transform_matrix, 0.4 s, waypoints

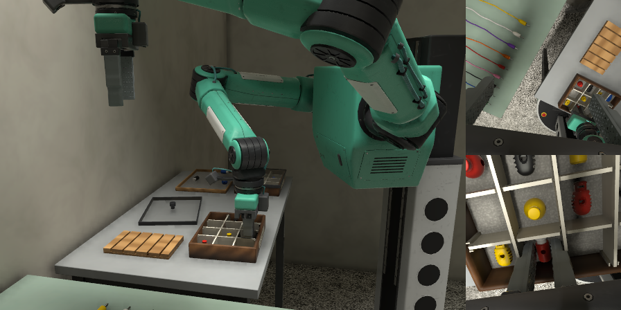R 388 160 20, 0 0 -100, -28 -96 0, 18. L 622 343 374, 0 0 -100, 0 -100 0, 110. Camera 508 1000 419, -10 -97 -22, -99 10 -1
right matrix: 0.959 -0.284 -0.002 0.388 -0.284 -0.959 0.001 0.160 -0.002 -0.001 -1.000 0.020; gripper: 0.018
left matrix: 1.000 0.000 -0.003 0.622 0.000 -1.000 -0.001 0.343 -0.003 0.001 -1.000 0.374; gripper: 0.110

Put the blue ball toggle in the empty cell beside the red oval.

right matrix: 0.959 -0.284 0.000 0.387 -0.284 -0.959 0.002 0.159 -0.001 -0.002 -1.000 0.066
left matrix: 1.000 0.001 -0.002 0.622 0.001 -1.000 0.000 0.343 -0.002 0.000 -1.000 0.374
